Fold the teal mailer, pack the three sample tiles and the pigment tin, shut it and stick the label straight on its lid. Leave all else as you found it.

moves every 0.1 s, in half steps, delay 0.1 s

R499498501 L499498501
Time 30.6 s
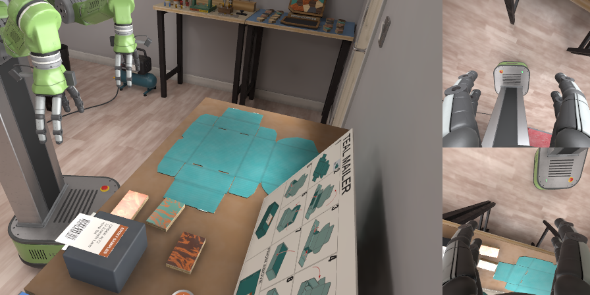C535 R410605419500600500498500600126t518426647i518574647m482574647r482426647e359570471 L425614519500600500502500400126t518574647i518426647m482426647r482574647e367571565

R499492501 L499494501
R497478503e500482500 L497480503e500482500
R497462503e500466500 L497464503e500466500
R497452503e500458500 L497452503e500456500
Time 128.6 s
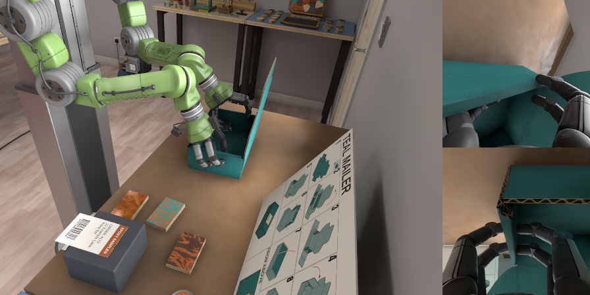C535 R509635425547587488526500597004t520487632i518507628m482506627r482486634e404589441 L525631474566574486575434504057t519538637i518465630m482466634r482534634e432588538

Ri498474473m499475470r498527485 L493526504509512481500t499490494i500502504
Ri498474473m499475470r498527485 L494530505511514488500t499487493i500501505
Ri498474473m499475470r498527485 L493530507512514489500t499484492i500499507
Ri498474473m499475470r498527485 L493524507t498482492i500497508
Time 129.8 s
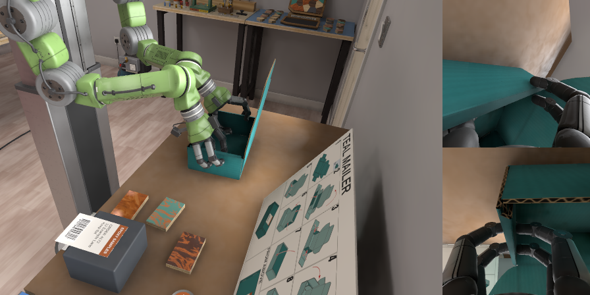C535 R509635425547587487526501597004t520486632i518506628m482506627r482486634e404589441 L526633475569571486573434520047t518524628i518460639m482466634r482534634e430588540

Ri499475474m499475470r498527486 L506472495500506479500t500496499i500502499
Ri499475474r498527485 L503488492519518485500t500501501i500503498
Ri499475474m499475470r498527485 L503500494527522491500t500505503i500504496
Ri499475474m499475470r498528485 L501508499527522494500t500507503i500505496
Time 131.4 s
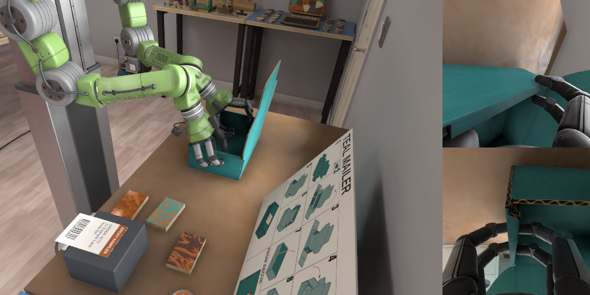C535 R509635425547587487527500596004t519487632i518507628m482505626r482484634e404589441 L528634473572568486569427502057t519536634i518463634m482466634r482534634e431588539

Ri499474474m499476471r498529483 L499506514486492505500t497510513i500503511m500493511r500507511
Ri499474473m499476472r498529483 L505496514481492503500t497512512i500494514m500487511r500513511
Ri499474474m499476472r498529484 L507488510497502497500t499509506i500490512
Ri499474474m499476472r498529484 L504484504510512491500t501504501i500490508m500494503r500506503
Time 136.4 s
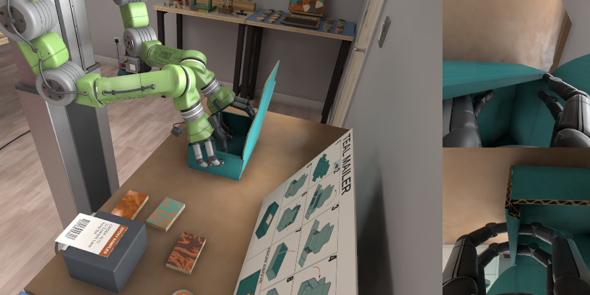C535 R509635425547587487527501596004t519486632i518506628m482505626r482485634e404589441 L527632470566574489574433492084t517550646i518449647m482451647r482549647e435588534

Rt500517491i498475475m499476474r498529482 L490418477t501507502
Ri498476475m499476474r498529482 L491404490t501525504
Ri498476476m499476475r498529483 L497398503501502501500t502527504
Ri498476476m499476474r498529483 L503420527498490513500t501517501
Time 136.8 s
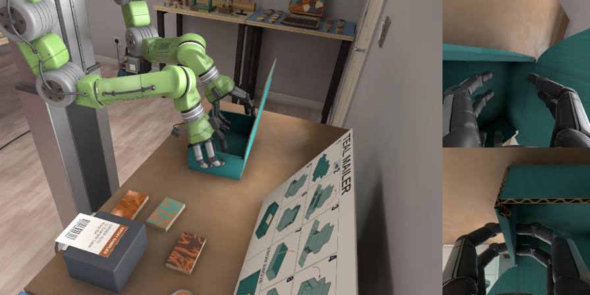C535 R509635424547588487526500597004t519486633i518506628m482505626r482485634e404589440 L524619466562577488577437492064t517531646i518451647m482451647r482549647e438586532

Ri498476476m499476474r498529482 L508464560490466533500
Ri498476476m499476474r498529482 L513496580482448549500
Ri498476476m499476474r498529482 L513504588480440556500t500501500
Ri498476476m499476474r498529482 L512504591480440556500
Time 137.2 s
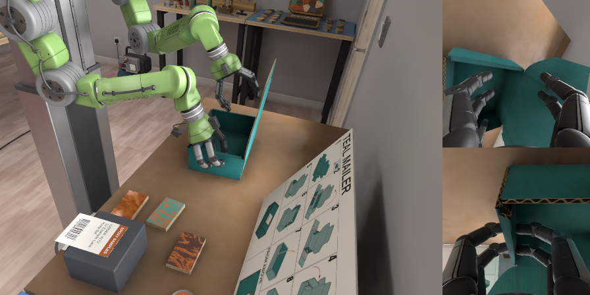C535 R509635424547588487525501597004t519486633i518506628m482505626r482485634e404589441 L526610479543590494589459518081t518548647i518451647m482451647r482549647e445582527

Ri498476476m499476474r498529482 L512506591480440556500
Ri498476476m499476475r498529482 L512508591480440556500
Ri498476476m499476475r498529482 L514508593480440556500
Ri498476476m499476475r498529482e500502500 L509506573485454543500e546458515
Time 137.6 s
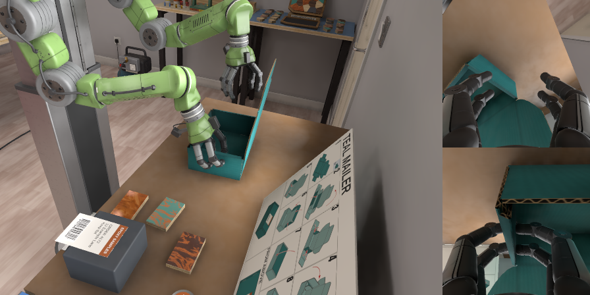C535 R509635424547588487525501597004t519486633i518506628m482505626r482485634e404589441 L527611496511599491583496555081t518549647i518451647m482451647r482549647e454578527

Ri498476476m499476475r498529482 L504502537493478522500
Ri498476476m499476475r498529482 L498500510500494506500
Ri498476476m499476475r498529482
Ri499476476m499476475r498529482
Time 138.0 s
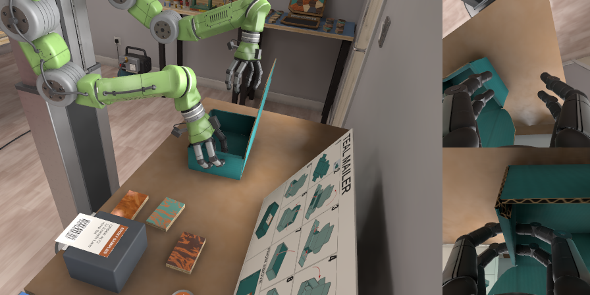C535 R510635425547587487525501597004t519486633i518506628m482505626r482485634e404589441 L528612505494598484569516570081t518549647i518451647m482451647r482549647e460572529

Rt500510495i498477481m499477480r498526486
Rt500501506i498492503m499492503r498509503
Rt500475516i499526522m499525523r499478516
Rt500451515i500554522m500555523r500455514
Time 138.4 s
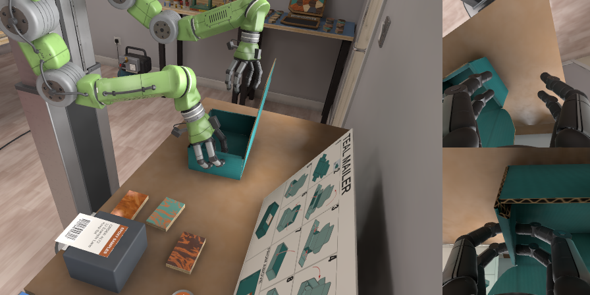C535 R510634425547587487525500597004t520485634i518505629m482505627r482485635e404589441 L528612505494599484569515571081t518549647i518451647m482451647r482549647e459572529

Rt499451508i500565512m500565514r500450508
Rt499467500i500542501m500549500r500462499
Rt499484497i500525495m500525495r500479496
Rt499491498r500489497
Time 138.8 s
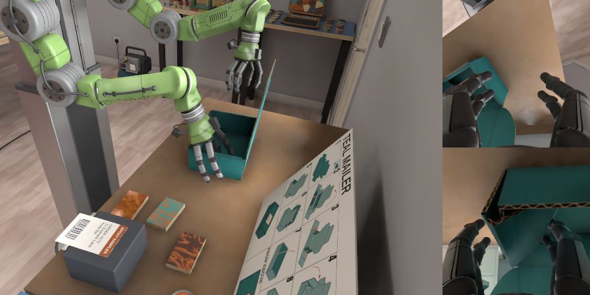C535 R510635424547588488525500597112t519435649i518563650m482564649r482437649e404589441 L528612505494599484569515571081t518549647i518451647m482451647r482549647e460572529

hold
Rt500497499 Lt500501500m500499500r500501500
Lt500505501i500495501m500495501r500505501
Rt500501500r500499500 Lt500513502i500487502m500487502r500513502
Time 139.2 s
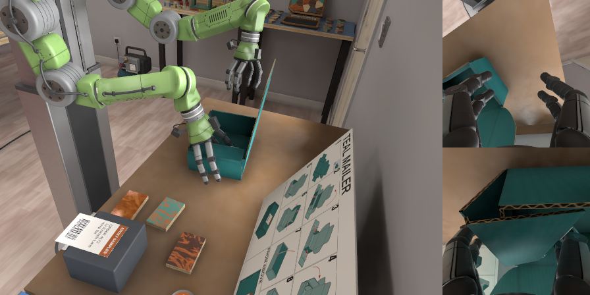C535 R509635425547588488525500597126t518426647i518573647m482573646r482427647e404589441 L528612505494599484569515571081t518549647i518451647m482451647r482549647e459572529

Rt500501500 Lt500520501i500480501m500480501r500520501
Lt500519499i500480499m500480499r500520499
hold
Lt500507498
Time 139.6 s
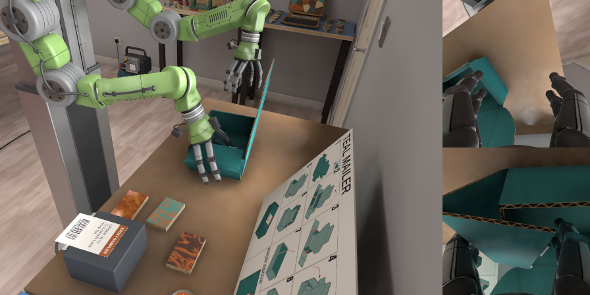C535 R510635425547588488525500597126t518426646i518573647m482573646r482426647e404589441 L528612505494599484569515571120t518568648i518432648m482432648r482568648e459572529

Lt500503499
Lt500501500
hold
Lt500499500
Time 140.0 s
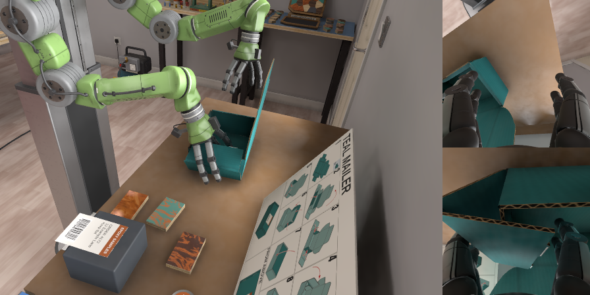C535 R509635425547588488525500597126t518426646i518573647m482573646r482426647e404589441 L528612505494599484569515571126t518575647i518427647m482426647r482574647e459572529

hold
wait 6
R497496500507498505500 L491500478503514497500t500496500i500503500m500503500r500497500
R497492497515496511500e511500498 L484502455504530496500t500491500i500509500m500509500r500491500e495490486
R497490494519496512500e531500493 L481504447506536495500t500488500i500512500m500511500r500488500e495488483
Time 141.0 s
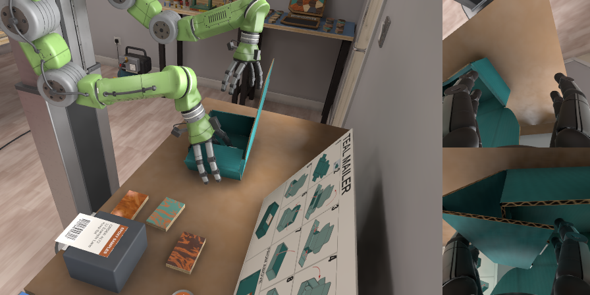C535 R509635425545589491524497597126t518426646i518573647m482573646r482426647e405589440 L527612502494599486574514566126t518572647i518428647m482428647r482572647e459572529

R497490494521496514500 L481504447506536495500t500490500i500511500m500510500r500489500
R496492496521496514500 L483504445504536496500t500492499i500511499m500510499r500489499
R496492496519496512500 L483502445503536494500t500494500i500511500m500510500r500489500
R496490496519496512500 L481502447503536494500t500495500i500511500m500510500r500489500
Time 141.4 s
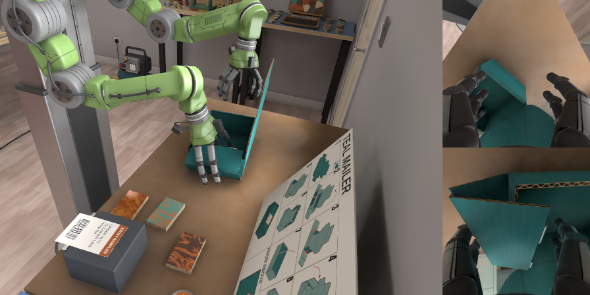C535 R509633424536593506522485596126t518426646i518573647m482573646r482426647e411589439 L524613490494600492589509544099t518558646i518443647m482442647r482557647e459570525

R496490496519496512500 L480502448504534496500t500494500i500512500m500511500r500488500
R496490496519496512500 L481502450506534495500t500493500i500512500m500511500r500488500
R496492496519496512500 L484504450506536495500t500492500i500512500m500510500r500488500
R497492494519496512500 L485506454504536496500t500492500i500512500m500511500r500488500
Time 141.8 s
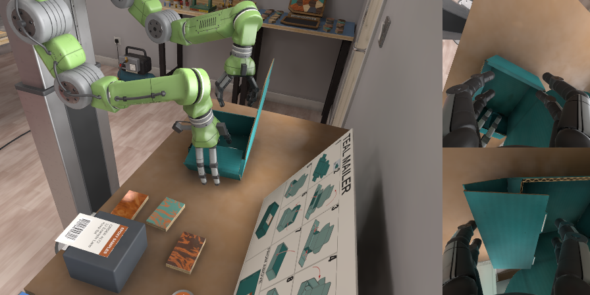C535 R508631423528594520521473594126t518426646i518573647m482573646r482426647e418587436 L521614479497600498598504519078t518551647i518457647m482455647r482543647e459570520

R497492494521494511500 L486512461503534494500t500492500i500512500m500511500r500488500
R497492494522494512500 L488532463502526496500t500491500i500510500m500512500r500490500
R496494496519496512500 L488556463501518499500t500491500i500505500m500506500r500495500
R497492494519496512500 L493578471500512500500t500488500i500504500m500506500r500496500
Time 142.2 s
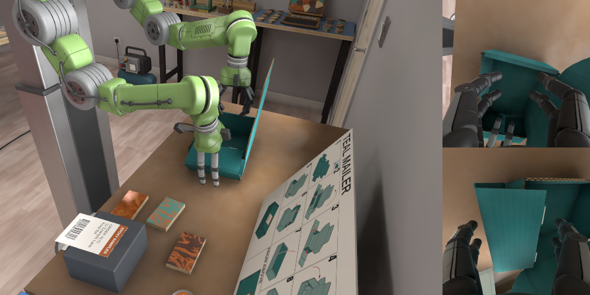C535 R507630422518592536521461590126t518426646i518573647m482573646r482426647e425585431 L518619470499600501600501497055t518541647i518469647m482467647r482531647e459570516

R497494494518496511500 L497592484499506499500t500492500i500501500m500502499r500499500
R499494499512498508500 L497586494t500493499i500514497m500515497r500486497
L497570500t500498500i500501500m500502500r500499500
L497550503t500495499i500506499m500506499r500494499
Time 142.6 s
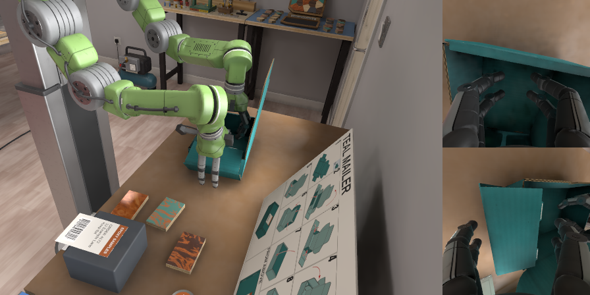C535 R507629422512588546522453585126t518426646i518573647m482573646r482426647e430583427 L518637466499600502600501492038t518530646i518476646m482475646r482524646e459576515

L498532504t500498500i500494501m500495501r500506501
L498516504499500499500
L497516506t500500501i500495501m500496501r500506501
Li500494502r500507502
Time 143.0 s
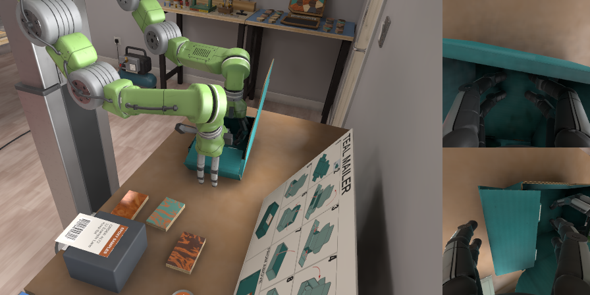C535 R506629422512588546522453586126t518426646i518573647m482573646r482426647e431583427 L518641466500600500600500492036t518528646i518476645m482475645r482524645e459578515

Lm500495502r500507502
Li500493502m500495502r500507502
Lr500507502
Rt500506500i500495500m500494500r500506500 Lt500502501i500493502m500495502r500508502
R500500503t500512500i500489500m500488500r500511500 Li500492502
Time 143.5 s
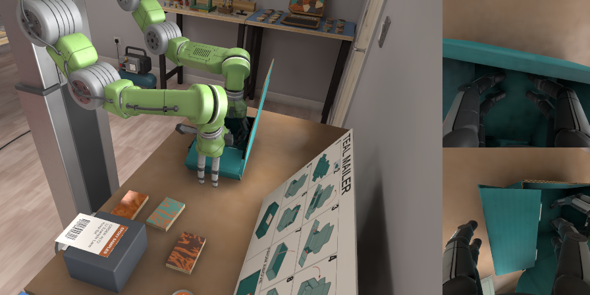C535 R507629422512588546522453586126t518426646i518573647m482573646r482426647e431583427 L518641466500600500600500492036t518527646i518475646m482474646r482525646e459578515

R501500507t500512500i500489500m500488500r500512500 Lt500503501i500491502m500494503r500509502
R501498510t500510500i500489500m500489500r500511500
R502498511t500506500i500489500m500488500r500511500 Li500491502
R504498513t500505500i500489500m500488500r500511500 Lt500503500m500493502
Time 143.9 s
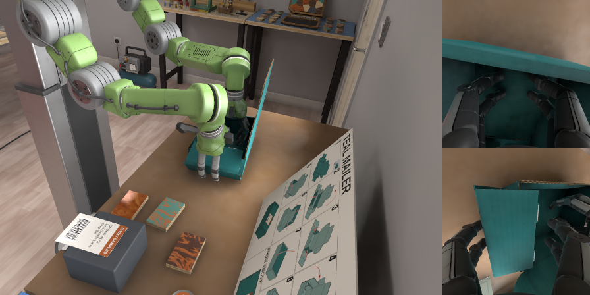C535 R507629423512588545522453586104t518441647i518560647m482559647r482440647e431583428 L518641466500600500600500492039t518527647i518473646m482474646r482528646e459578515

R505498514t500505500i500489500m500488500r500511500 Li500492502
R503496516t500506500i500489499m500488496r500504500 Lm500492502
R505496517499500501500t500507500i500489495m500488492r500497500 Lt500501500
R508498517497500500500t500508500i500489490m500490490 Lt500498500m500492502
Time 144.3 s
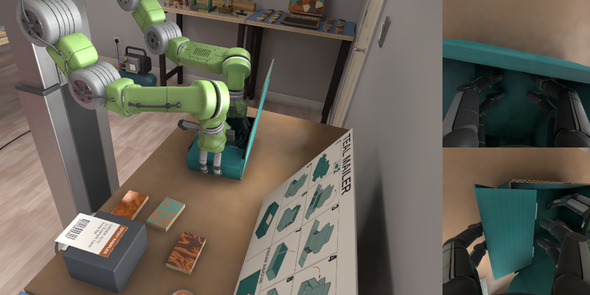C535 R508628426512588545522453586083t518447647i518546647m482543645r482449647e431583428 L518641466500600500600500492042t518530647i518472646m482473646r482528646e459578515

R511500515496500501500t500503500i500494494
R511502515496500501500t500496500i500496493m500497494 Lm500491502
R509500510t500505500i500494499m500495499r500508500
R504500507t500521499i500479496m500481496r500529499
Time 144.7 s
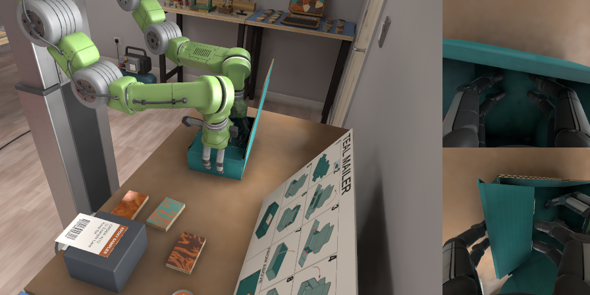C535 R510629429511590542522456587074t518447647i518537638m482535635r482445647e432583430 L518641466500600500600500492040t518528647i518472646m482473646r482528646e459578515

R500500503500500500500t500536495i500467490m500469490r500547492 Lm500491502
Rt500535492i500467486m500469486r500547488
Rt500528491m500479488r500541486 Lm500491502
Rt500520482i500491489m500490491r500530483
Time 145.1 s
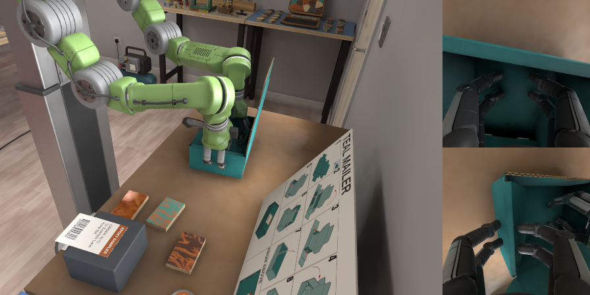C535 R510629428511590542523457587020t518471645i518507629m482507627r482471645e432583430 L519641466500600500600500492042t518528647i518470647m482472646r482530647e459578515

Rt500510485i500502496m500499497r500516489 Lm500492503
R503492516t500502489i500506498m500504500r500506494 Li500496501
Rt500500498i500505501m500504502r500503498 Li500497501m500492503
R502494509500500500500t500501503i500500501m500500501r500501501 Li500498501r500503502
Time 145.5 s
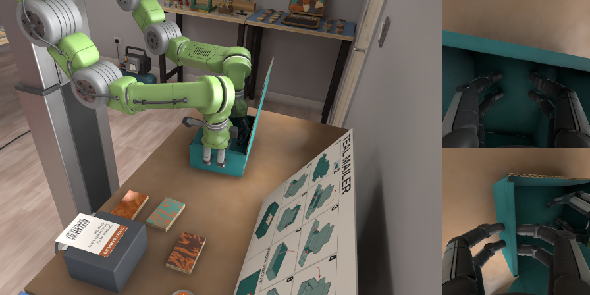C535 R510629429511590542522457588017t518476633i518509625m482508625r482475640e432583430 L518641466500600500600500492043t518528647i518469647m482469647r482532647e459578515

R501496504497500500500t500501507i500496501m500498500r500500504 Li500499501m500495502r500501501
R504500502496500501500t500500507i500497500m500498499r500500504 Lm500496502r500500501
R508504503493500501500t500500506i500499500m500500499r500500505 Li500500501m500497501r500499500
R510504505487500495500t500500505i500502500m500502500r500499504 Li500501500
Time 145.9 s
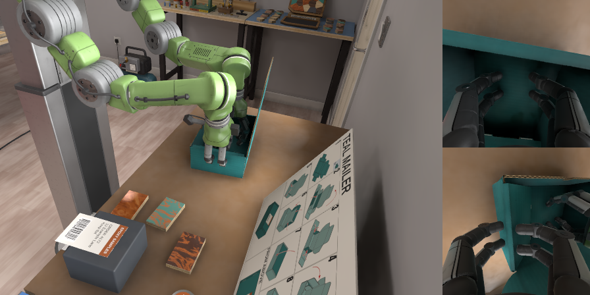C535 R510628429510592539523460589018t518473640i518507626m482507625r482472644e432582430 L518641466500600500600500492043t518528647i518469647m482469647r482532647e459578515

R510502505484500488500t500498506i500507501m500508501r500494503 Lm500498501r500498500
R511500503481502482500t500492505i500514503m500515504r500487502 Li500502500r500497500
R513500505477502478500t500489502i500520503m500520504r500483500 Li500503500m500499501r500496500
R515500502465504464500t500490498i500522507m500521509r500488499 Lm500500501
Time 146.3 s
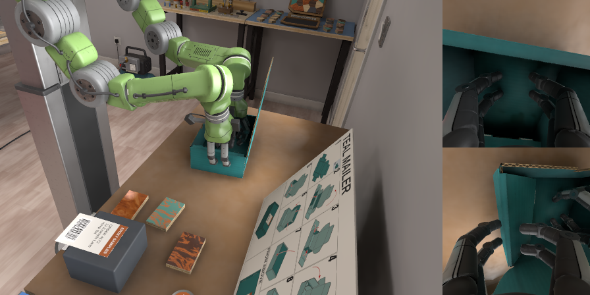C535 R513629429519594527520469593034t519466647i518516628m482517627r482463648e430584433 L518641466500600500600500492043t518528647i518469647m482469647r482532647e459578515

R517498501450504451500t500492497i500517507r500495499 Li500504500r500495500
R514494504445498445500t500496496m500509505r500501499 Li500505500m500501501r500494500
R507496505447492448500t500498499i500505503m500504502r500503498
R503500503468494467500t500501500r500503497 Li500505499m500502500r500493499
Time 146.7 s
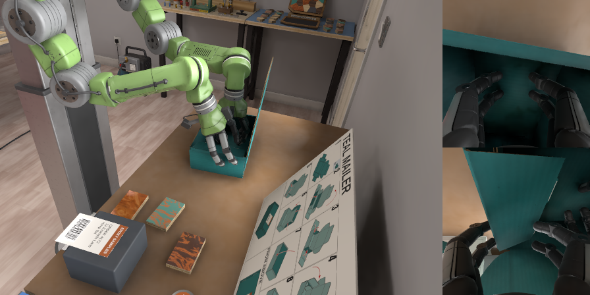C535 R517627429550586495514497599063t519457644i518535635m482535635r482454647e413589439 L518641466500600500600500492043t518528647i518469647m482470647r482531647e459578515

R503502500488498487500t500503499i500502502r500504497 Li500505499r500493499
Rt500504497 Li500505499m500501500
Rt500504495
R501504501496498498500t500503496i500498500m500499499r500503499 Lm500502501
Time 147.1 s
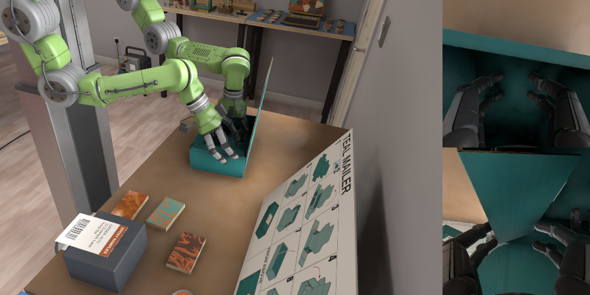C535 R518627429559580489512505599062t519460642i518537636m482536636r482458644e405590441 L518641466500600500600500492038t518527647i518473646m482470646r482528646e459578515

R501504510486488494500t500512497i500485497m500487497r500517498 L497520506t500501500r500496500
R501502518475476490500t500521495i500474491m500476492r500531493 L497524506i500501500m500503501
R499504520466468493500t500523493i500471488m500472489r500535489 Lt500502500i500500501m500504501
R498512518461462495500t500517494i500483493m500483493r500526492 Lr500497500
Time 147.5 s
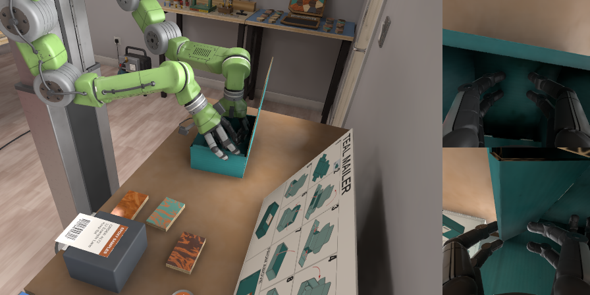C535 R518627430564575486501518598036t519469639i518520631m482520631r482470642e402590441 L518641466500600500600500492036t518527646i518475646m482470646r482527646e459578515

R499516514457456504500t500513492i500496495m500496495r500508489 Li500499501m500504501
R502516511455450513500t500509489i500507500m500508501r500489497 Li500498501m500504501
R503514506459448523500t499506491i500511502m500512503r500483500 Li500497501m500504501r500498500
R501508501464450532500t499503495i500512504m500512504r500483504 Li500496501
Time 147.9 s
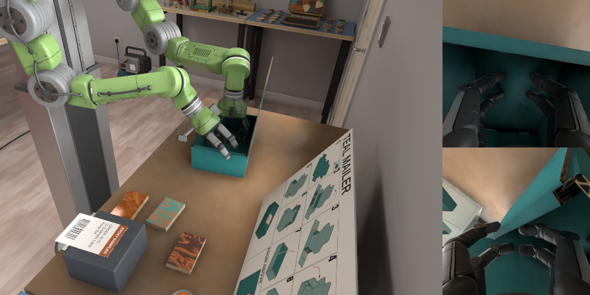C535 R517630431566574485468546583029t519469635i518513625m482513626r482486631e399590441 L518641466500600500600500492037t519528646i518475646m482472646r482526646e459578515

R500502497469450534500t499503497i500509503m500509503r500488503 Lr500500501
R497500494472452531500t500502498i500507502m500507502r500491502 Lt500499500i500495501m500503502
R496500493472456526500t500501499m500505501r500494501 Li500494501r500501501
R498502491472462517500t500498502i500509506m500510506r500495500 Lr500502501
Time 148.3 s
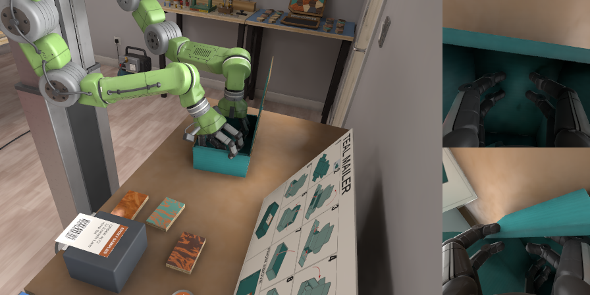C535 R516632430553584488433550554041t519469632i518525630m482524630r482471635e406589441 L518641466500600500600500492037t519528646i518475646m482473646r482525646e459578515

R500500494481476509500t500497504i500508506 Li500493502m500502502r500502501
Rt499497503m500507505 Lr500503501
Ri500507503r500498500 Lm500500502
R496504496494490503500i500507502 Lt500501501r500504501
